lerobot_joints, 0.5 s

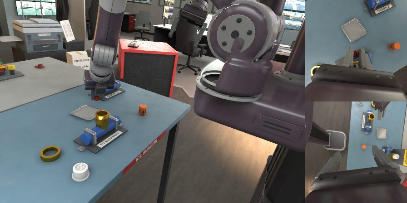R joints 20 3 7 135 39 47 22, 321 -172 366, 9 46 -88, 94 25 23, 94. L joints -3 39 32 96 133 24 16, 514 100 150, 45 -31 -84, -59 -81 -1, 20. Torso joints 891. Base. Camera 1 617 490, 42 -79 -44, -85 -51 11
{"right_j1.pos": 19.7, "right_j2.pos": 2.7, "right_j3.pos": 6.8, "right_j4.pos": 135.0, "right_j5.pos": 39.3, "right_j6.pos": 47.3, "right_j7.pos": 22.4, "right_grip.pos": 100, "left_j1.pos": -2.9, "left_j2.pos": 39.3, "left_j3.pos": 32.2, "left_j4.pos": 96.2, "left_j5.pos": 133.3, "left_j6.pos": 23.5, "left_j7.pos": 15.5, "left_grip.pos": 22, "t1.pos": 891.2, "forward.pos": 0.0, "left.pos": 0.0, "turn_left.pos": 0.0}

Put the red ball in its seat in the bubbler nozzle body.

{"right_j1.pos": 19.6, "right_j2.pos": 2.8, "right_j3.pos": 6.7, "right_j4.pos": 134.9, "right_j5.pos": 39.3, "right_j6.pos": 47.2, "right_j7.pos": 22.4, "right_grip.pos": 100, "left_j1.pos": 2.8, "left_j2.pos": 31.0, "left_j3.pos": 44.5, "left_j4.pos": 103.4, "left_j5.pos": 142.5, "left_j6.pos": 31.7, "left_j7.pos": 0.5, "left_grip.pos": 17, "t1.pos": 891.2, "forward.pos": 0.0, "left.pos": 0.0, "turn_left.pos": 0.0}
